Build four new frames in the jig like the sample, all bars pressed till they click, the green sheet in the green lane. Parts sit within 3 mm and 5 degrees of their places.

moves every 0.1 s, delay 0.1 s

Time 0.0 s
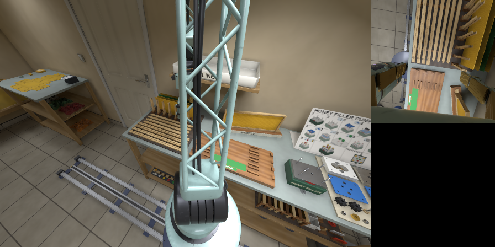C542 R505619410500600500539500592176e510447330 E433543

hold
E490499
E465495
E432490
E401486
E383484
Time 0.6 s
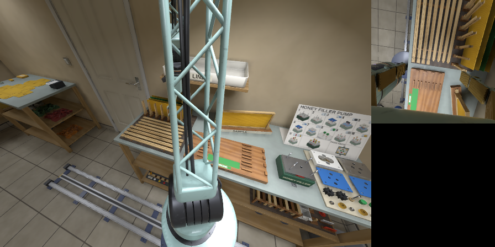C541 R485619409500600500529500596176e499448330 E427542

E384484
E404486
E439491
hold
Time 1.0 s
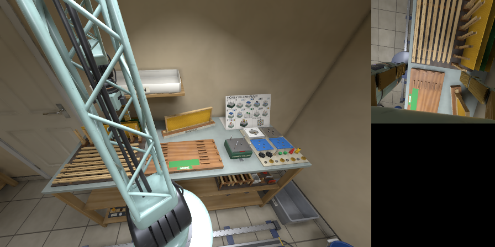C538 R414620386500600500488500599176e458449319 E403538

hold
hold
hold
hold
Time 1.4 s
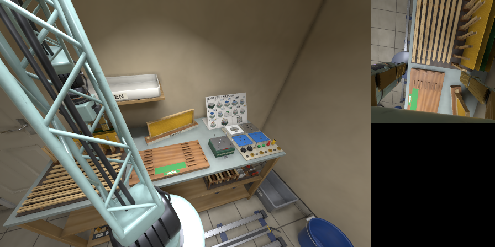C537 R391621370500600500473500596176e445449311 E394537

hold
R497503493500500500460
R494507487500500500460
R493508483500500500460
R493507485500500500460
R495505488500500500460
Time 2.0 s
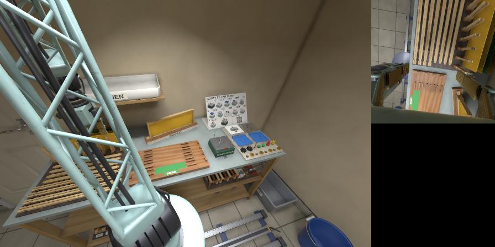C537 R389623365500600500473500596149e444449310 E394537

R496505492499500500460
R498503496499500501460
R499501499499500501460
R501499500500500501460
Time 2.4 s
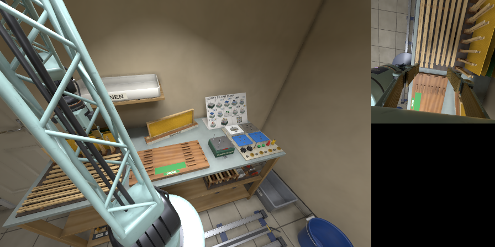C537 R387625362500600500473500596091e442450309 E394537

R500500500500500500460
R500500500500500500463
hold
R500503500e500503500
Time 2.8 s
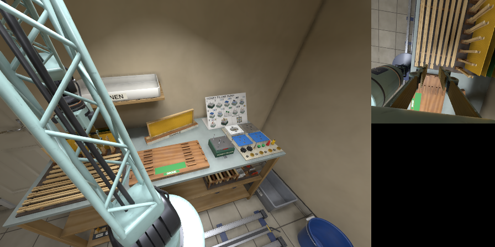C537 R387625362500600500473500596033e442450309 E394537

R500510499e500510500
R500518500e500518500
R500524500e499523501
R500528500e497524503
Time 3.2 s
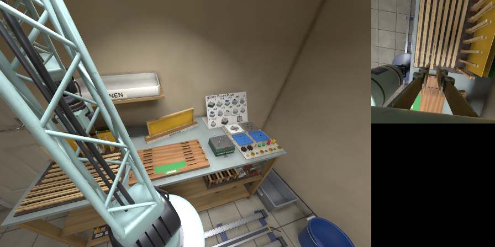C537 R387625362500600500473500596025e442450309 E394537

R500526500e498523502
R500523500e499522501
R500520500e500521500
R500519500e501520499
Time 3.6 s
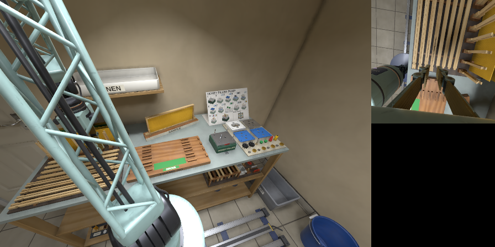C537 R387626362500600500473500596025e441450310 E394537

R500520500e501520499
R500520500e501521499
R500521500e501521499
R500519500e501521499
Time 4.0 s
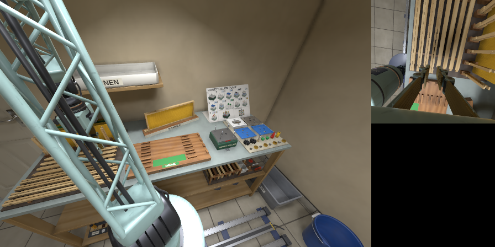C537 R387626362500600500473500596025e441451310 E394537

R500516500e503520497
R500510500e504514497
hold
hold
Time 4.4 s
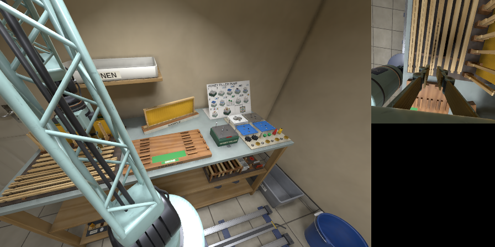C537 R387625362500600500473500596025e442450309 E394537

hold
hold
hold
R496503491
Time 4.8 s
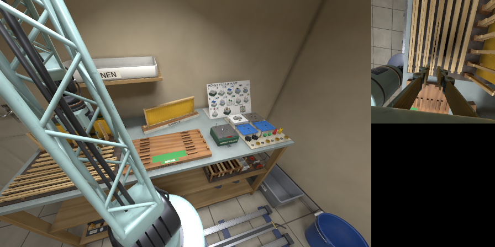C537 R387625362500600500473500596025e442450309 E394537

R491506481
R486510468
R483512461
R481514456
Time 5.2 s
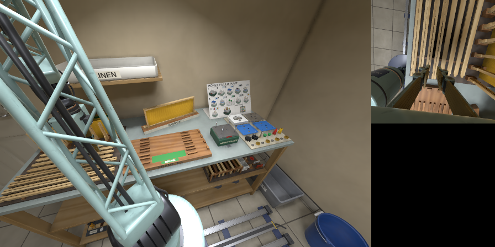C537 R384627354500600501473499596025e440450307 E394537

R481515456499501501500
R483517461498501501500
R486517468
R490517477
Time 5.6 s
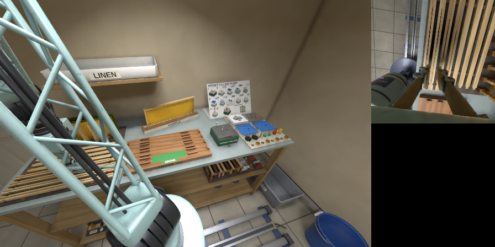C537 R376633337501600502474498596025e433451302 E394537

R493515483
R496513491
R498510496
R500506499
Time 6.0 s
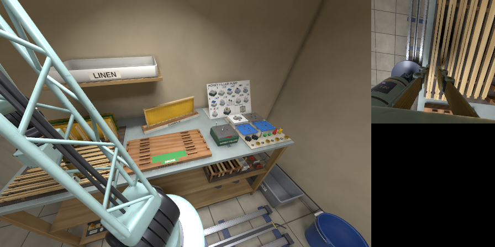C537 R373639330501600501473499596025e426453302 E394537

hold
hold
hold
hold
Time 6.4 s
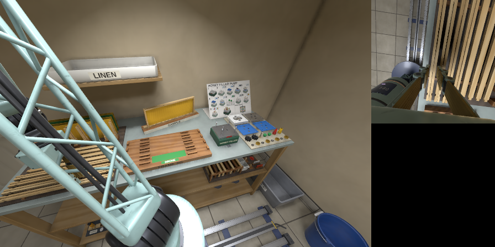C537 R373641329500600500474500596025e424453303 E394537

R500504497
R500508495
R500510495
R501509497
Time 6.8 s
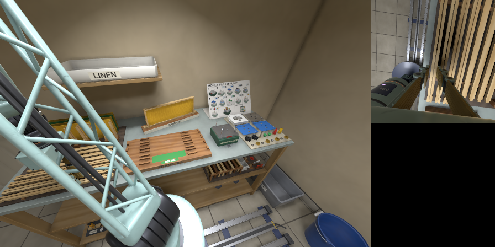C537 R373643328500600500474500596025e423454303 E394537

R500507498
R500505499
R501503498
R501502496
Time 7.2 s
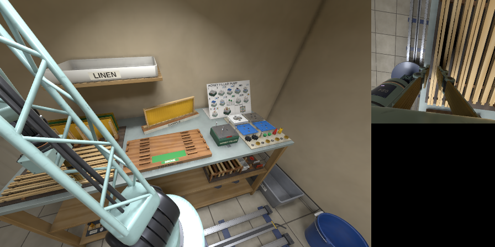C537 R373645327500600500474500596025e420455304 E394537

R501499496
R501496499
R499495504
R498497508
